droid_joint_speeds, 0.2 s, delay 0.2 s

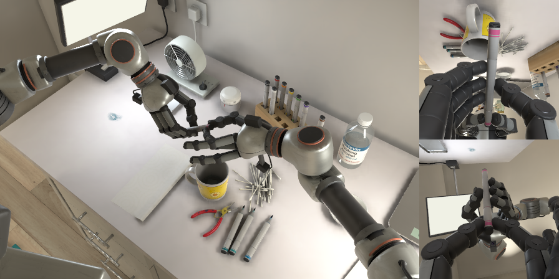R joints -52 102 41 115 -6 39 -3, 518 -239 232, 27 93 -26, -96 28 0, 4, tips 0 -13 144, 23 78 145, 0 9 146, -23 78 145. L joints 95 4 -84 64 -60 71 38, 537 -181 197, -18 -61 -77, 95 -33 4, 6, tips 0 14 145, 23 -10 147, 0 -10 146, -23 -9 147. Torso joints 497. Base. Camera -41 -391 910, 61 17 -78, 23 -97 -4

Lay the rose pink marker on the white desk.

[0.08, -0.05, -0.02, -0.02, -0.07, 0.07, 0.09, 1.00, 0.000, 0.000, 0.000, 0.000, 0.000, 0.000, 0.000, 0.000, 0.000, 0.000, 0.000, 0.000, 0.00, 0.00, 0.00, 0.00, 0.00, 0.00, 0.00, 1.00, 0.000, 0.000, 0.000, 0.000, 0.000, 0.000, 0.000, 0.000, 0.000, 0.000, 0.000, 0.000, 0.000, 0.000, 0.000, 0.00]
